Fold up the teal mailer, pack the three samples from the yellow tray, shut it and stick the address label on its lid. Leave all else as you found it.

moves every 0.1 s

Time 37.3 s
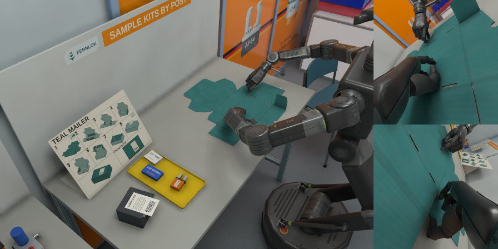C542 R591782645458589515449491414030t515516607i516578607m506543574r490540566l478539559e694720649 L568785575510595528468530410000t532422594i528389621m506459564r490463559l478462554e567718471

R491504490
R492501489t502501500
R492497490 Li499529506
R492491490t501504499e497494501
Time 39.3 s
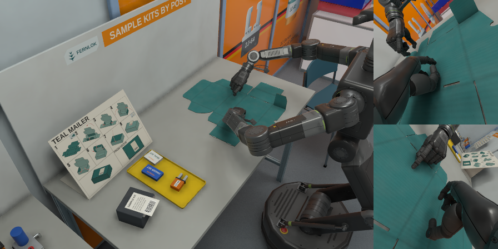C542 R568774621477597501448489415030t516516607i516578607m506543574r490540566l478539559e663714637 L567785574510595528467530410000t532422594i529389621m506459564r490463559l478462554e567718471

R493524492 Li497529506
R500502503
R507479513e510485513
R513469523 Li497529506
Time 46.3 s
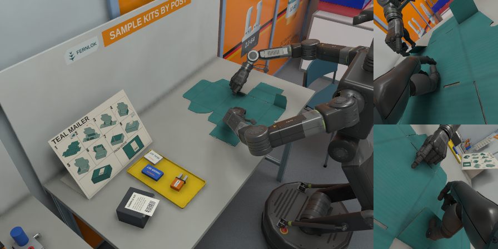C542 R569771623476597502449489414030t516516607i516577608m506543574r490540566l478539559e664713638 L567785575510595528467530410000t532422594i529390621m506459564r490463559l478462554e567718471

R520489526502500503500
R519490523503499505500
R517485519503499506500 Li498529506
R513476514502500506500
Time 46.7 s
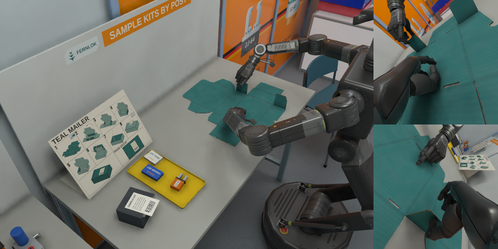C542 R577765632470595506451490414030t516516607i516577608m506543574r490540566l478539559e675710646 L567785575511595528467530411000t532422594i529389621m506459564r490463559l478462554e567718471

R508466510502500504500 Li498530506
R503469506501500502500e508482507
R500482503
hold
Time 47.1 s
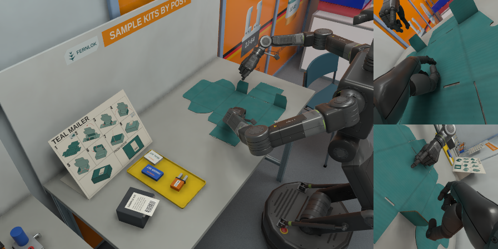C542 R579754634466594508451489414030t516516607i516577608m506543574r490540566l478539559e680704649 L567785575510595528467530410000t532422594i529389621m506459564r490463559l478462554e567718471

hold
hold
L503501496i497530506
R501501499500500499500 L502478495i497529506
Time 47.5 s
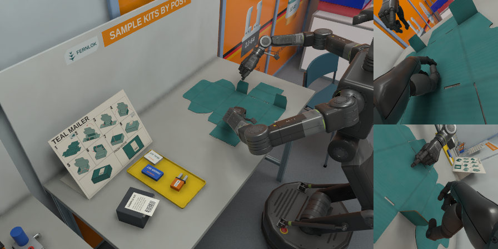C542 R579755634467594507451489414030t516516607i516577608m506543574r490540566l478539559e680704649 L568783574510596525467528410000t532422594i528398624m506459564r490463559l478462554e567717471

R507498486501502495500 L499458494490506504500e490457501
R514493471502505491500 L499447490493511504500i499513501e492458500
R518490461502506489500i500501500 L507448478495514504500i501489498e498467487
R520492460502506489500 L515459464495514503500i502479496e504477474
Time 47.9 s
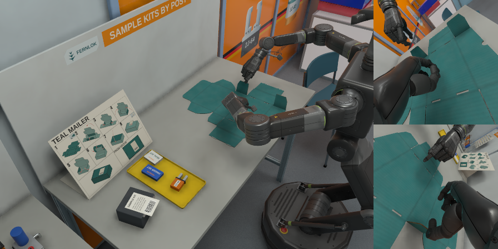C542 R584753623479597511445497417030t516516607i516578608m506543574r490540566l478539559e681698650 L568765567508598517453518414000t532423595i527410626m506459564r490463559l478462554e564702468

R519493461501506489500 L520472454496513502500i502478496e508483467
R517494464501506489500 L522480450496514501500i501485496
R511496477501504492500 L524486448496514501500
L523487451497513501500
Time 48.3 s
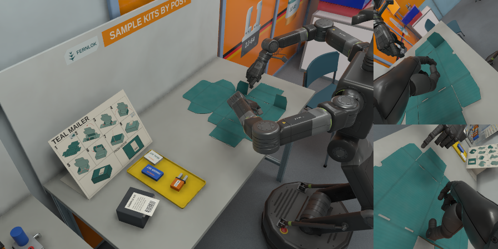C542 R589751611492599513439506421030t516516607i516578608m506543574r490540566l478539559e678691649 L576757546507599510437513423000t532422594i528391621m506459564r490463559l478462554e568697453

L515491469498508501500
R501500501 L507496488
hold
hold
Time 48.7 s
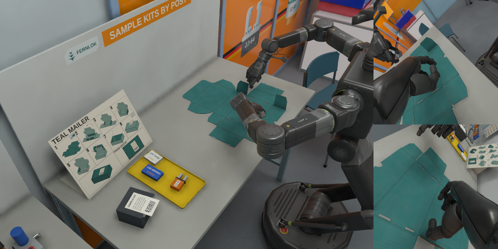C542 R589751611492599513439505421030t516516607i516578608m506543574r490540566l478539559e678691649 L578756541507599509433511426000t532422594i528390621m506459564r490463559l478462554e571696447

hold
hold
hold
R502498499 L502499500
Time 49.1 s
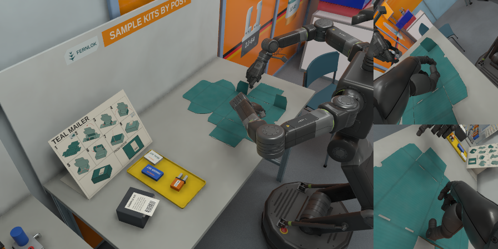C542 R589751611492599513439505421030t516516607i516578608m506543574r490540566l478539559e678691649 L578756541507599509433511426000t532422594i528390621m506459564r490463559l478462554e571696447

R503497498
R503498498 L502500501
hold
hold
hold
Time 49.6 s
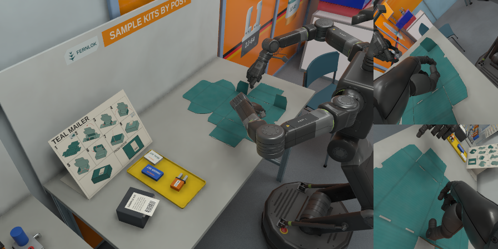C542 R590751610492599513439505421030t516516607i516578608m506543574r490540566l478539559e678691649 L579756541507599509433511426000t532422594i528390621m506459564r490463559l478462554e570696447

Rt504502501i500503501m500500501
Rt527516504i500518506m500499515r500500505l501500501
Rt547536497i502540504m498528546r499510535l500500514
Rt549555483i505555492m497581545r494552554l492523541
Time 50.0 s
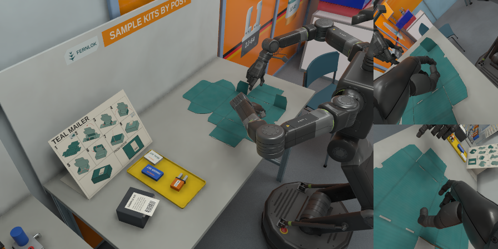C542 R590751610492599513439505421028t552536610i516607615m505552607r489541587l479537567e678691649 L579756541507599509433511426000t532422594i528390621m506459564r490463559l478462554e570696447

Rt527564469i508542488m499603516r493596532l483564538
Rt499557467i509525485m501580488r494595498l481578514
Rt485536479i507510491r497558477l487559490
Rt486515492i504503497m500507494l496524487
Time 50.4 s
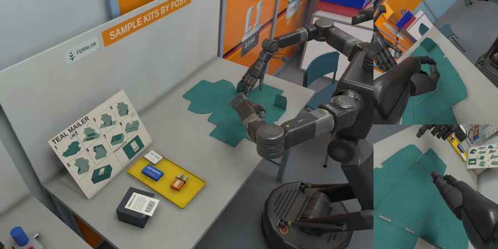C542 R590751610492599513439505421029t562601575i526642598m505647609r483642601l460615592e678691649 L579756541507599509433511426000t532422594i528390621m506459564r490463559l478462554e570696447

Rt493498506i502494506m500475514r500495504l500505497
Rt492489514i502483515m500420511r503448522l503478512
Rt485482517i502477518m501397472r506403499l512435506
Rt477483514i501476516m501422445r507407457l517422474
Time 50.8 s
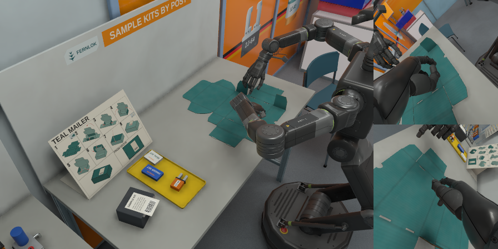C542 R590751610492599513439505421000t548589591i529623614m505552606r481567615l468573604e678691649 L579756541507599509433511426000t532422594i528390621m506459564r490463559l478462554e570696447

Rt480488507m501468448r509446442l512445452
Rt489494502i500491504m500496477r504487461l507481459
Rt497498499i500496502m500500493r499500484l503500484
Rt500498499m500501495l502501495
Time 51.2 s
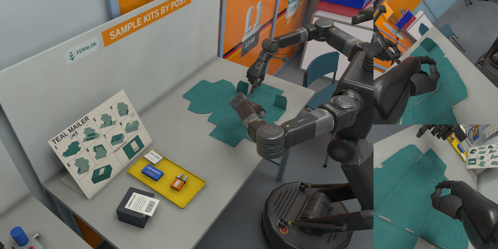C542 R590751610492599513439505421000t533581594i529611621m505539568r491537561l478536557e678691649 L579756541507599509433511426000t532422594i528390621m506459564r490463559l478462554e570696447

Rt500497500r499501496l501501497 Lt500502502
Rm500501497 Lt499515515i496501501m500500501
Rr500500499 Lt494544530i491502502m500499505r500500501l500500501
Lt489571529i491504502m500498507r500498505l500500503
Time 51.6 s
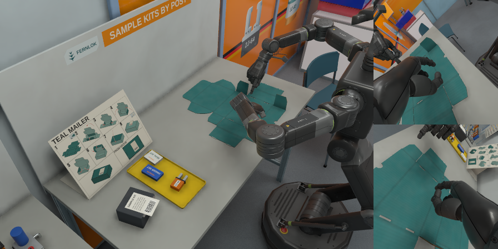C542 R590751610492599513439505421000t533578594i529610622m505540564r490538559l478537555e678691649 L579756541507599509433511426007t530447616i522391622m506459567r490463559l478462555e570696447

Lt487568517i492504502m501499506r500499505l501500503
Lt487551501i494503501m501498505r500499504l501499504
Lt492527495m500498504r500498504
hold
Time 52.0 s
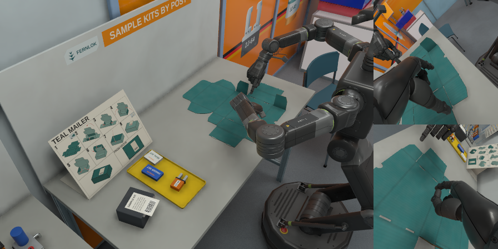C542 R590751610492599513439505421000t533578594i529610622m505540564r490538559l478537555e678691649 L579756541508599509433511426068t516509624i515394624m506457574r490461565l479461559e570696447

Lr500499501
R501509499 L501504499t500492501i500505502r499500500
R501528497 L501513499t500485501i500510501
R501544496e494520497 L501521498t500484498i500511501
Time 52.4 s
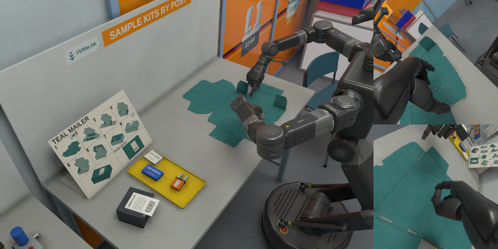C542 R590758609492599513439505421000t533578594i529610622m505540564r490538559l478537555e678694649 L579760541508599509433511426056t515501624i515403626m506456574r490460566l479461559e570697447

R501549496e494522496 L501524498t500487491i500512497
R501545497e495522496 L500523498t501487484i500512490
R501538498e497520496 L500522498t501490485i501514483
R501528500e498516497 L501520498t500496498i501508496
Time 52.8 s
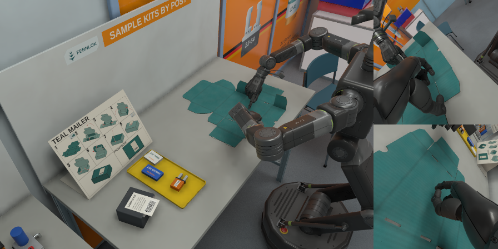C542 R589776609493599513439506421000t533578594i529610622m505540564r490538559l478537555e675702647 L578769540508599509433512426032t516485609i516420613m506456574r490460566l479461559e570701448

R501518500e500510498 L501517499500501500500t499489497i501513497m500500497r500499498l500499498
R502515500e499509498 L501516499t500499498i500501495m500501500r501500500l500499500
R501513500i500501499e499507498 L501513499t500495498i501505496m500500499
R502519501 L501510499t501489498i502511496m500500498r500500498l501500498
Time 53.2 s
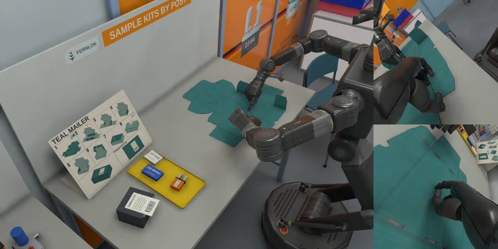C542 R589779609490599511439502421000t533578594i529611621m505540564r490538559l478537555e676706647 L579776539508599508433512427024t516480608i516426610m506457573r490460565l478460559e570703450

R502523500 L500505500t500502499i500497500m500500501r500500501l500501501
R502524499i500497501 L498501500t501496497i501504495m500500499r500500499l500500499
Lt500508499i499492498m500500502r500500502l500500502
Ri501491504 Lt500506500i499494499
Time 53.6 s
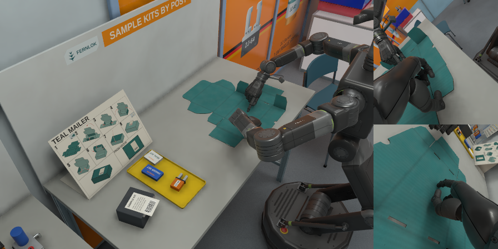C542 R589781609487599507439498421000t533578594i528619617m505540564r490538559l478537555e677709647 L579776539508599508433511427022t516479606i517428607m506456573r490460565l479461559e570704450

Ri501488505
Ri501487506
Ri501486506
Ri501485506
Ri501484506 L497500500
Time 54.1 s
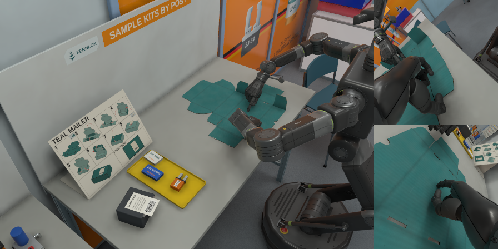C542 R589781608487599506439497421000t533578594i528618618m505540564r490538559l478537555e677710647 L579776539508599508433511427029t516483607i516422608m506456574r490460566l479461560e570704450

Ri501483507 L496501501
Ri501482507 L496501501
Ri501481507
Ri502483506
Ri502482506 L498500500
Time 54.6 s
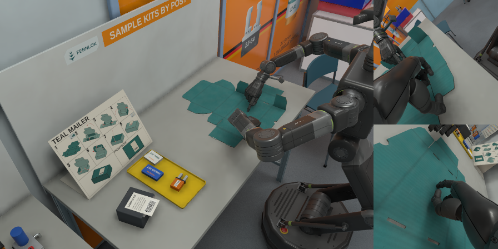C542 R589781608487599506439497421000t533578594i529616619m505540564r490538559l478537555e677710647 L578777539508599509433511427029t516484607i516422608m506456574r490460566l479461560e570704450

Ri502482506
Ri501481507 L498503500
Ri501480507 L498511500500499500500
Ri501479507 L498518499e499504504
Ri501476507 L499518500
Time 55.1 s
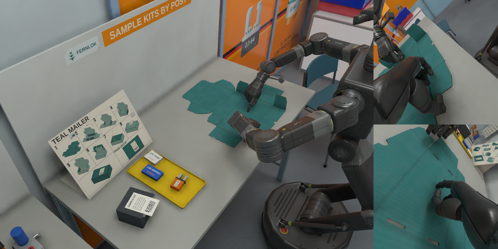C542 R588781608487599506439497421000t533578594i529616619m505540564r490538559l478537555e677710647 L578780539508599509433511426029t516484607i516422608m506456574r490460566l479461560e570705451

Ri500475507 L499513501
Ri500475507 L502507504
L504504507
Ri500475507 L506504510t499501500
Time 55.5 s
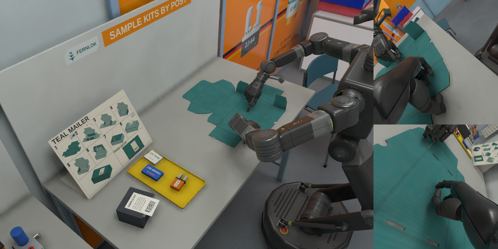C542 R588780608487599506439497421000t533578594i529614620m505540564r490538559l478537555e677709646 L578783540507599509434511426029t516484607i516422608m506456574r490460566l479461560e569706452

Ri500474507 L506503511
L505499509
Ri500474506 L505494508
L505488507t498497499
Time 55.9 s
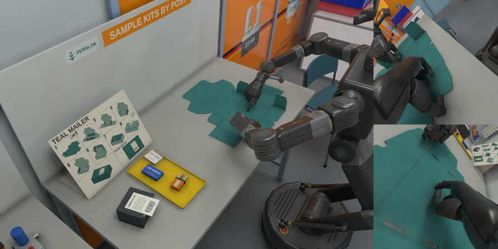C542 R588780607487599506439496421000t533578594i529612621m505540564r490538559l478537555e677709646 L579782542507599508434511426034t517488608i516422608m506456574r490460566l479461560e569706454

R505521504508500494500i500475505 L505484508t498495498
Ri499474505 L505484508t498494497
L505485510t498493497
L507482513
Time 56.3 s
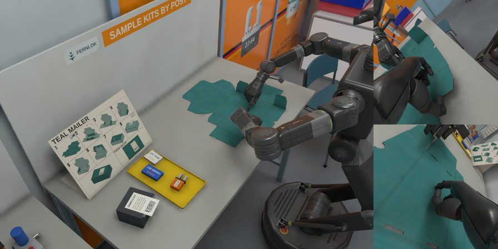C542 R588780607487599506438496421000t533578594i529609621m505540564r490538559l478537555e677710646 L581776543507599509434511426030t516485607i516422608m506456574r490460566l479461560e569704453

L508480516e495489508
L508480516t501501501e495489509
L510482518t501503501
L512486520
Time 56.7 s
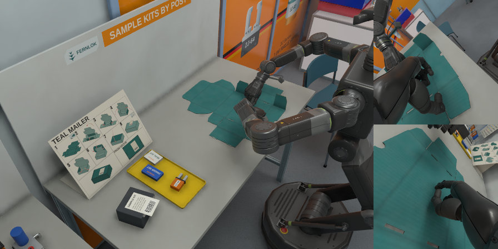C542 R588780607487599505438496421000t533578594i530610621m505540564r490538559l478537555e677709646 L585769550507599509433511426028t516483607i516422608m506456574r490460566l479461560e567700457

L514491522
L513500522
Ri498474506 L513508523
L515512525e493503527
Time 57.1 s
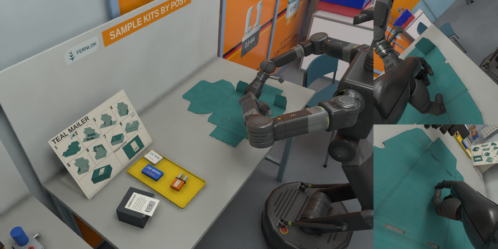C542 R588780607487599505438496421000t533578594i529610621m505540564r490538559l478537555e677709646 L592768558508599508433511426030t516484607i516422608m506456574r490460566l479461560e565701465

L516513526
L514517524
L512523520
L509527515
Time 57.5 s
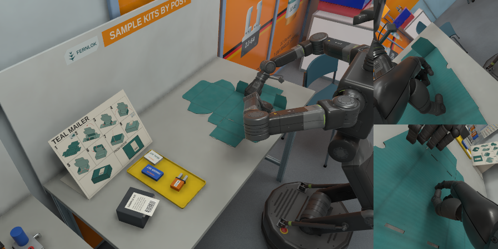C542 R588780608487599505438496421000t533578594i529611621m505540564r490538559l478537555e677710647 L599775567508599508433511426030t516484607i516422608m506456574r490460566l479461560e563704476

L504520508500500500500
Ri498473505 L496494496
L486471483e501482477
L477466470
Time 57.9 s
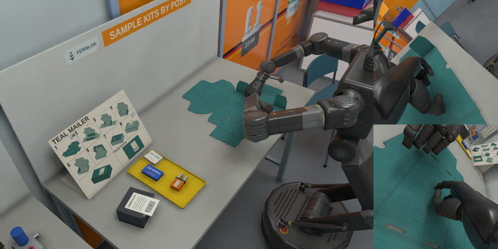C542 R588780607487599505439496421000t533578594i529610621m505540564r490538559l478537555e677710646 L598774566507599508433511426030t516484607i516422608m506456574r490460566l479461560e563703475

L480476462
Ri498473505 L497484460498500500500
L517490466497498501500
L528498483497491501500e505488483
